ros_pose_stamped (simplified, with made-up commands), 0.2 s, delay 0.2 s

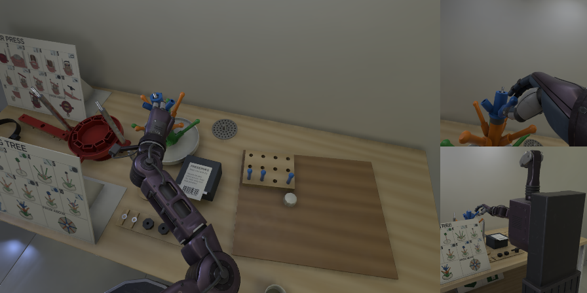R 630 -54 247, 64 51 -57, 74 -23 63, 23, tips 13 22 105, 20 57 105, 6 57 105, -8 34 53, -18 33 46. Base. Camera 256 -389 747, 53 21 -83, 30 -95 -5
pose: {position: {x: 0.6299, y: -0.0539, z: 0.2468}, orientation: {x: 0.635, y: 0.618, z: 0.460, w: 0.047}}
gripper: {position: 0.0231}
thumb: {thumb_x: 0.0128, thumb_y: 0.0216, thumb_z: 0.1047}
index: {index_x: 0.0201, index_y: 0.0573, index_z: 0.1053}
middle: {middle_x: 0.0056, middle_y: 0.0574, middle_z: 0.1055}
ring: {ring_x: -0.0083, ring_y: 0.0337, ring_z: 0.0526}
little: {little_x: -0.0183, little_y: 0.0333, little_z: 0.0463}
base: {forward: 0.0000, left: 0.0000, turn_left: 0.000}

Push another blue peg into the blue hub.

pose: {position: {x: 0.6086, y: -0.1164, z: 0.2478}, orientation: {x: 0.688, y: 0.592, z: 0.418, w: 0.028}}
gripper: {position: 0.0267}
thumb: {thumb_x: 0.0129, thumb_y: 0.0199, thumb_z: 0.1047}
index: {index_x: 0.0202, index_y: 0.0588, index_z: 0.1053}
middle: {middle_x: 0.0056, middle_y: 0.0590, middle_z: 0.1055}
ring: {ring_x: -0.0083, ring_y: 0.0335, ring_z: 0.0552}
little: {little_x: -0.0183, little_y: 0.0333, little_z: 0.0472}
